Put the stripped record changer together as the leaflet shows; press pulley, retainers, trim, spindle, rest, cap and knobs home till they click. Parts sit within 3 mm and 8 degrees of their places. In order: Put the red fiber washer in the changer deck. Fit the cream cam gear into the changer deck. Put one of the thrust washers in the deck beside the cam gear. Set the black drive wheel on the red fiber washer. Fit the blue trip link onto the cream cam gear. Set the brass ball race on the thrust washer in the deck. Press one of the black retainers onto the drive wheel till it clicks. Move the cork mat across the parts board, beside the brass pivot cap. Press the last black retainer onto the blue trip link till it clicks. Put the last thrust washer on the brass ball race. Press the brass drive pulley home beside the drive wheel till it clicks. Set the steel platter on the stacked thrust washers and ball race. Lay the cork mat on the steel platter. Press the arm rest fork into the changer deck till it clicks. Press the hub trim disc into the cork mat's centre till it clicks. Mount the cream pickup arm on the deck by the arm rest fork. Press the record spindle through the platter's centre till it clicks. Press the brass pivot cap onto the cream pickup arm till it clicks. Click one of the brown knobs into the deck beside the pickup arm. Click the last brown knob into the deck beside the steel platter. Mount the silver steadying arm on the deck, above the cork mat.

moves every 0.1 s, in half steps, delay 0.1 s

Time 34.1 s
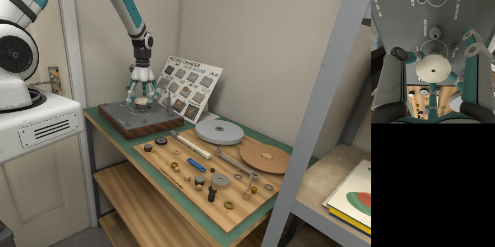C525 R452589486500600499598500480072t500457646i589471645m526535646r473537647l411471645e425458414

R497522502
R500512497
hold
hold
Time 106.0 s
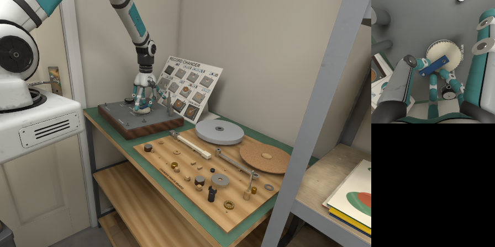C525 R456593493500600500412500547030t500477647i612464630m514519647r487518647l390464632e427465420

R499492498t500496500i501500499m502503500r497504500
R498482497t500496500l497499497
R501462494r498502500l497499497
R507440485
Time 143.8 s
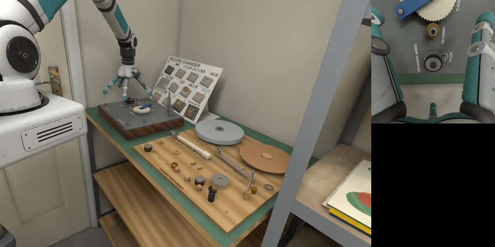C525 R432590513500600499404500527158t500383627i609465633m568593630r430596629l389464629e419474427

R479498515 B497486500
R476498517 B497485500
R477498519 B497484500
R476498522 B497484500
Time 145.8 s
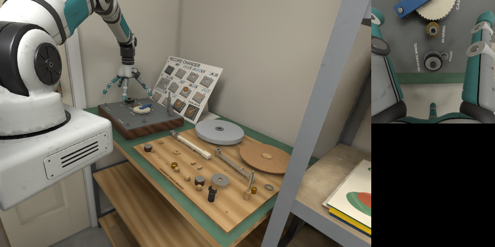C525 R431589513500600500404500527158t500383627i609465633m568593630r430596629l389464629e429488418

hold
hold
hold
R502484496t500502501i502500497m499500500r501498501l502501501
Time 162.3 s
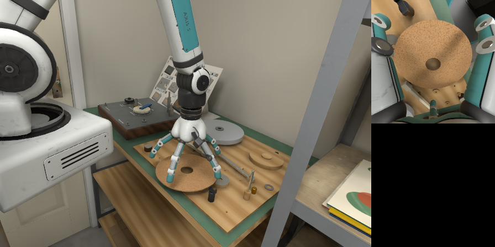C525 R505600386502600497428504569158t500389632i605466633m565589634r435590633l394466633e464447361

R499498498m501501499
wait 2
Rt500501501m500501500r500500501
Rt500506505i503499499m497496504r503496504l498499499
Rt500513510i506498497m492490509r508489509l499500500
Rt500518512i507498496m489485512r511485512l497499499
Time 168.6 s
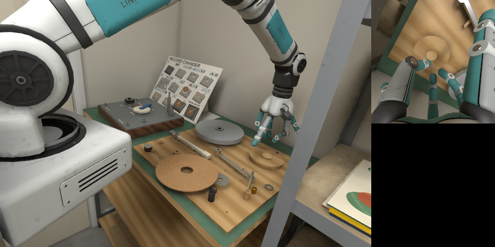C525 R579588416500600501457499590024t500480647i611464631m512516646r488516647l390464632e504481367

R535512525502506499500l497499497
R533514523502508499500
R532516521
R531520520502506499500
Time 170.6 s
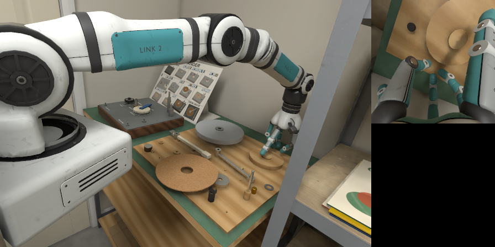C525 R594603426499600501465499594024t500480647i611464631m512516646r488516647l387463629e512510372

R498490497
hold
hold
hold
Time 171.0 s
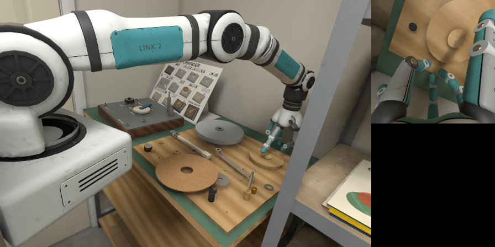C525 R594601426499600501465499594024t500480647i611464631m512516646r488516647l387463629e512509372

R497496500t500503500i499500501m500501501l504502504
Rt500512499i480508515m500501503r501499502l523509517
Rt500527494i448520525m504506508r500503506l554522527
Rt500538486i427528522m503505507r496510509l573530523
Rt500530487i434525511l565526511
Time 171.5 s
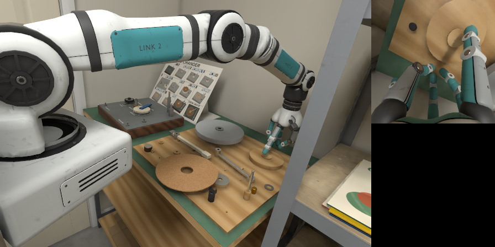C525 R594601426499600501465499594028t500512639i556486657m516522654r486523655l443487657e512509372

Rt500517490i458515501m498498501r500502502
Rt500507495m497496500r503497500
Rt500501499m497496499r503496499l508503498
Rt500494504i490502492m493491490r507489490l508501492
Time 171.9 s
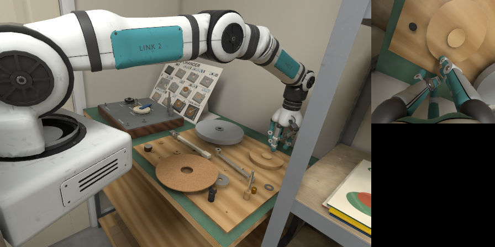C525 R594601426499600501465499594033t500523632i527496656m513519655r487523656l472497656e512509372

Rt500488509i493499475m496494476r502494476l507498475
Rt500485510i497497460m502502461r496501460l504495460
Rt500481512i507494462m506510463r494507465l494493462
Ri510495477m504511475l491495477
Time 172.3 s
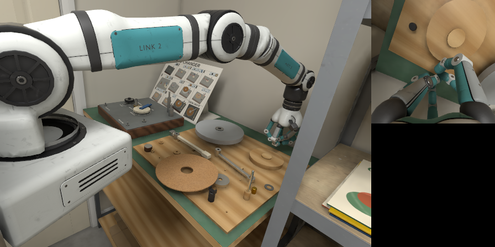C525 R594601426499600501465499594018t500507643i520494614m513517614r486518616l480494613e512509372

Rm500504488
Rt500496502i504499497m502503497r498504497l496499497
Rr499502496l498499499
R498492497
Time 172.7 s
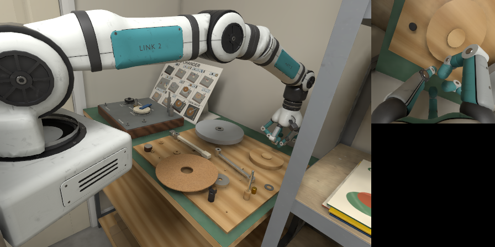C525 R594601426499600501465499594019t500500647i525492609m515521608r485522610l475492608e512509372

R498482497
R501474480
R505476452
R509486433499500498500
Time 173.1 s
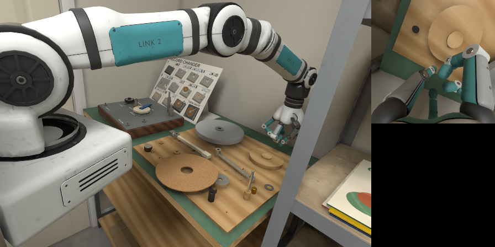C525 R595597422500600501465499594020t500500647i525492608m516521608r484522608l474492608e512503370

R511502429
R508514445
R503522473
R498518494
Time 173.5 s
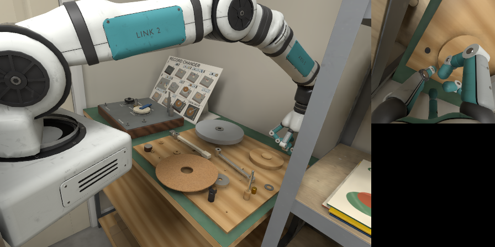C525 R597600411500600501465499594020t500500647i525492608m516521608r484522608l474492608e514499365

R496510501
R497502500
hold
hold
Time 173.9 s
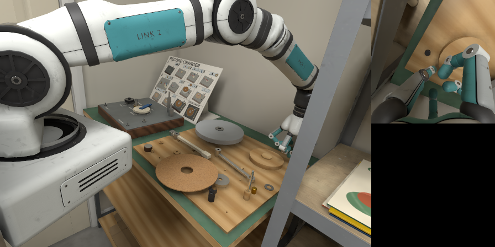C525 R597602411500600500465500594020t500500647i525492608m516521608r484522608l474492608e514500365

R497498500
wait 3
R497496500
hold
hold
R497498500
hold
Rm500501501r500500501
Rt500487505i504499511m502503512r498503512l497499511
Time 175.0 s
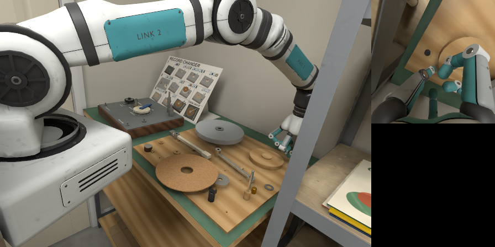C525 R596601411500600500465500594020t500500647i525492608m516522608r484522608l474492608e514499365

Rt500457510i519494531m512516531r488516531l481494531
Rt500434506i544486537m527537537r473538537l456486537
Rt500427495i553483525m533545525r467545525l447483525
Ri538487509m524533509r476532509l462488509
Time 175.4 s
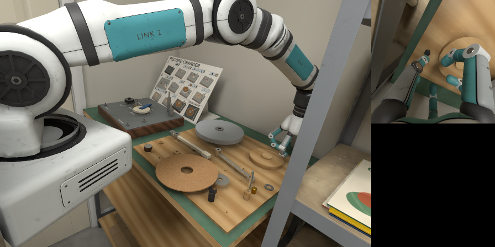C525 R596601411500600500465500594094t500448656i554483644m533546644r467546645l446482645e514499365

Rt500474492i522493499m514519499r487518499l478493499
hold
Rr497504499
Rt500502499i498500500m499498500r501499500l502501500
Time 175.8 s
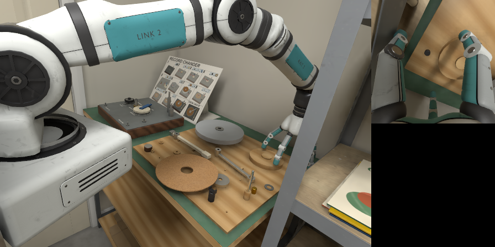C525 R596601411500600500465500594158t500410647i585473647m553573647r448572647l415472647e514499365

Rt500506499i494502500m496495500r503495500l506502500
Rt500509500i491503500m494492500r505492500l509503500
Rt500510500i490503500m494492500r506492500l509503500
Rt500510500i490503500m494492500r506492500l510503500
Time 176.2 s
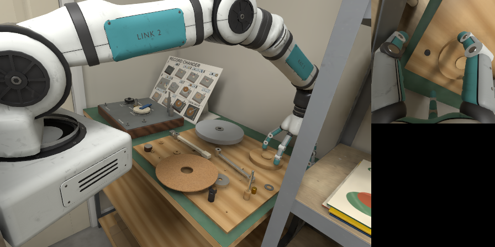C525 R596601411500600500465500594148t500418647i577475647m548566647r452566647l422475647e514499365

Rt500507500i490503500m494492500r506492500l510503500
Rt500505500i490503500m494491500r506492500l510503500
Rt500505500i490504500m493491500r506492500l511503500
Rt500507500i489504500m493491500r506491500l511503500
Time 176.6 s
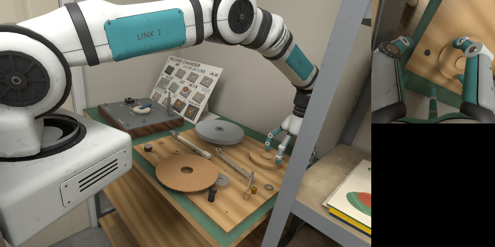C525 R596601411500600500465500594122t500428647i564479647m540555647r460555647l436479647e514499365

Rt500507500i489504500m493491500r506491500l511504500
Rt500508500i489503500m493491500r506491500l510504500
Rt500508500i489503500m493490500r507491500l511504500
Rt500509500i489503500m493490500r507491500l511503500
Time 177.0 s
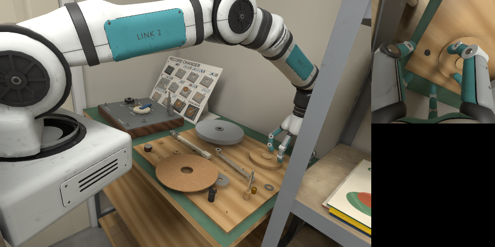C525 R596601411500600500465500594098t500438647i551483647m531544647r467544647l449483647e514499365

Rt500509500i489504500m493490500r507491500l511503500
Rt500509500i489504500m493490500r507491500l511504500
Rt500509500i489504500m493490500r507490500l511504500
Rt500510500i488504500m493491500r507490500l512504500
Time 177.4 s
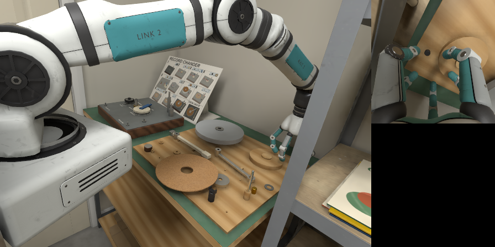C525 R596601411500600500465500594075t500448647i540487647m524534647r474535647l460487647e514499365

Rt500511500i488504500m493491500r507490500l512504500
Rt500511500i488504500m493490500r507490500l512504500
Rt500511499i489504499m493490499r507490499l511504499
Rt500511499i489503499m493490499r507490499l511504499
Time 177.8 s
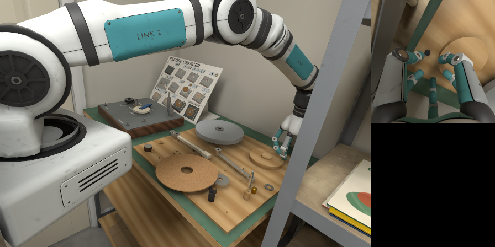C525 R596601411500600500465500594048t500461647i526492647m516523647r483523647l474492647e514499365

Rt500511500i494502500m497495500r504495500l506502500
Rt500511500i495501500m497496500r503496500l505501500
Rt500511500r502497500
Rt500504499i495502498m497496498r504495498l505501498
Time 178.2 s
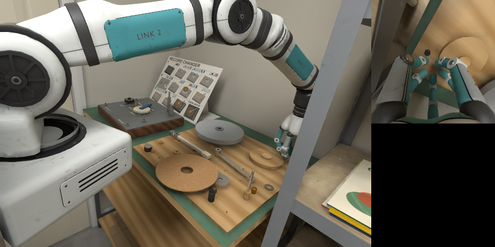C525 R596601411500600500465500594027t500475647i518494647m511516647r488516647l482494647e514499365

Rt500511495i482506490m489485490r512484490l518506490
Rt500502500i501500500m500500501r501500500l500501500
Rt500502501i505498502m503503502l496499502
Rt500497502i505500503m502503502r498503502l495500503
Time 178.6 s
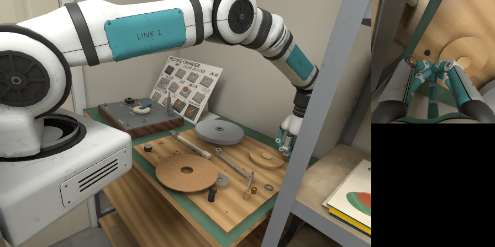C525 R596601411500600500465500594013t500482645i511496644m508510645r493510645l489496644e514499365

Rt500507496i489504494m493490493r507490493l511504494
Rt500500501i502500501m501502501r499501501l498499501
Rt500501500i499500499m499499499r500499499l501500499
Rt500498503i507499503m504505503r496505503l493498503
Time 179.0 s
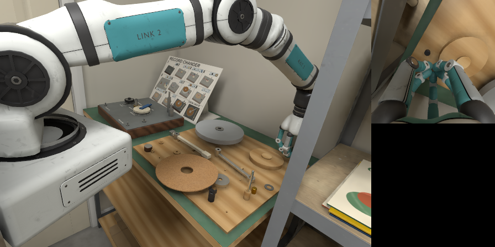C525 R596601411500600500465500594012t500484645i512496644m508510645r493510645l489496645e514499365

Ri504499502l496499502
Rm502503502
hold
hold
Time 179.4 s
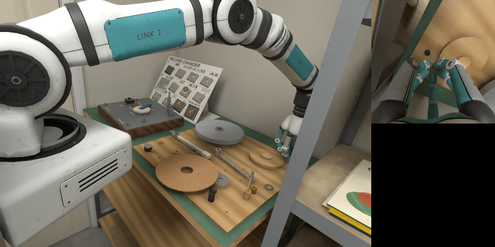C525 R596601411500600500465500594018t500483647i516495647m510514647r490514647l484495647e514499365

hold
R498488497500502500500
R497478495500506500500
R499478491500516500500
R501484487500526500500
R502492482500532500500
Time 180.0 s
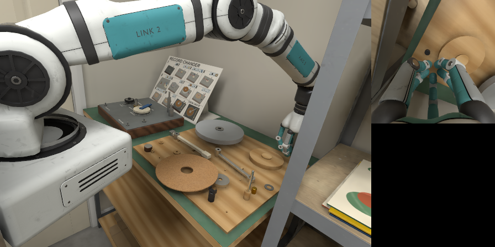C525 R597598410500600500473500596018t500483647i516495647m510514647r490514647l484495647e513497364

R501496480500534500500
R501500480500536500500
R502502482500536500500
R502506482500534500500
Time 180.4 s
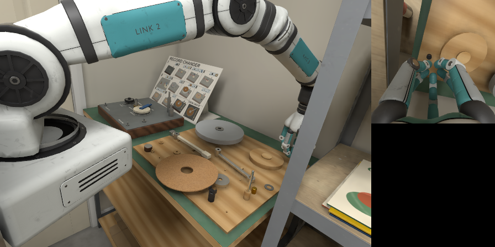C525 R597598406500600500498500600018t500483647i516495647m510514647r490514647l484495647e514495363

R501510484500528500500
R499518491500518500500
R498522497
R498518497
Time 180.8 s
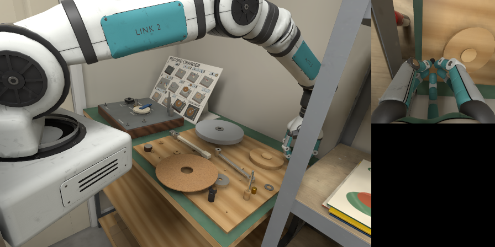C525 R598602404500600500516500599018t500483647i516495647m510514647r490514647l484495647e515497362

R499508498
hold
hold
hold
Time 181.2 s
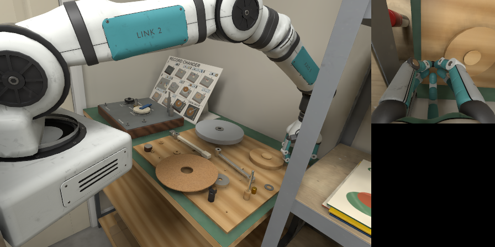C525 R598604404500600500516500599018t500483647i516495647m510514647r490514647l484495647e515498362

R499508498
R499520498
R499522498
R497518500
R497512500
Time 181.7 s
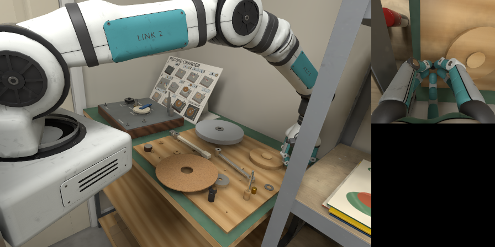C525 R598608404500600500516500599018t500483647i516495647m510514647r490514647l484495647e516501362

R497508500
hold
Rt500499500
Rl499500500
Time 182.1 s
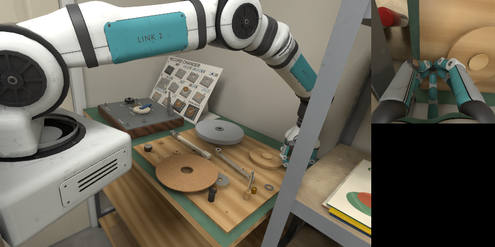C525 R598609404500600500516500599017t500483647i516495647m510513647r490513647l484495647e516502362

hold
Rt500502500i498501500m499499500r501499500l502501500
Rt500501500i499501500l501501500
Rt500504498i494502497m496495497r504495497l505502497
Rt500504498i494502497m496495497r504495497l506502497
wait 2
R496494498
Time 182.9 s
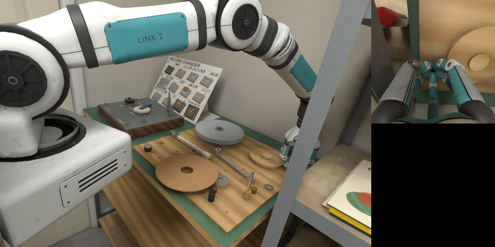C525 R598609404500600500516500599012t500486645i513496645m508511645r492511645l487496645e516502362

R496482498
R494464502
R486450505500502500500
R464440518
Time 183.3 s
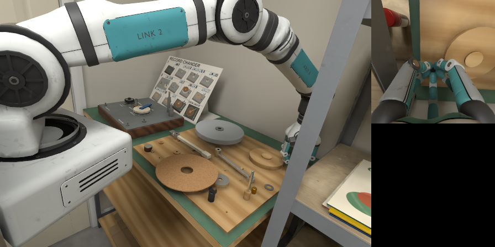C525 R597603404500600500516500599012t500486646i513496645m508511645r492511645l487496646e514497362

R443434530500502500500
R425438543500504500500
R416450547500506500500
R408460550500506500500
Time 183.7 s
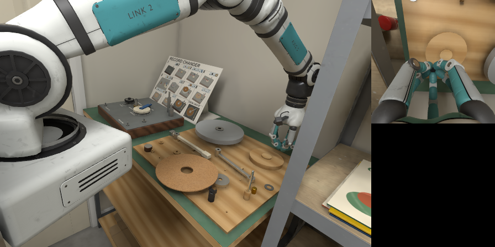C525 R583591412500600500519500598012t500486646i513496645m508511645r492511645l487496646e505481365

R408466550498506501500
R407474552
R407478552501504502500
R405480553501506502500
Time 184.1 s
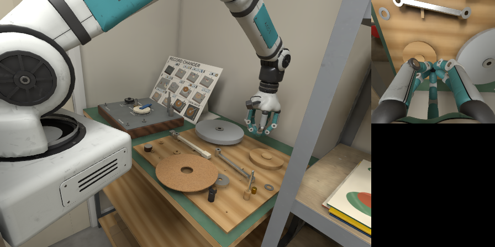C525 R563585423501600500523500597012t500486646i513496645m508511645r492511645l487496646e494470368

R405482553500506500500
R405486553500506500500
R407488552501506502500
R407490552501504502500
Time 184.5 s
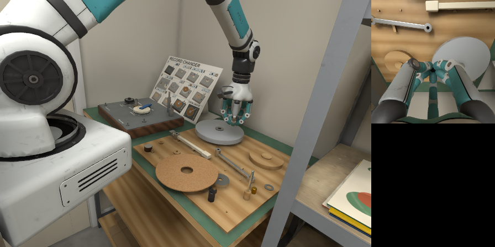C525 R542582435501600500527500596012t500486646i513496645m508511645r492511645l487496646e484464372

R407490552501504502500
R405492553500506500500
R407492552500506500500
R407494552500506503500
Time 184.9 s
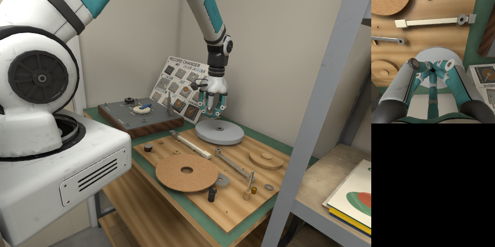C525 R522581446501600500531500595012t500486646i513496645m508511645r492511645l487496646e474461376

R407494552500506503500
R407496552501506502500
R407496552
R407496552500504500500
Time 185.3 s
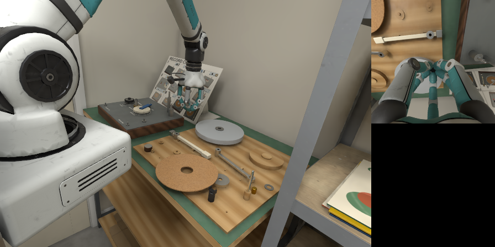C525 R502580458500600500535500594012t500486646i513496645m508511645r492511645l487496646e465461381

R407498552500506500500
R407500552501506502500
R407498552501506502500m498498499r501497499l504502498
R407500552501506502500
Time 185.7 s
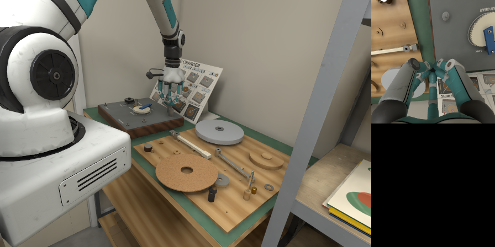C525 R479580471500600499539500592012t500486646i513496645m508511646r492511646l487496646e457463386

R407504552501506502500
R408508550501504502500m498497498
R410512549500504500500r502497498
R419520545502506499500
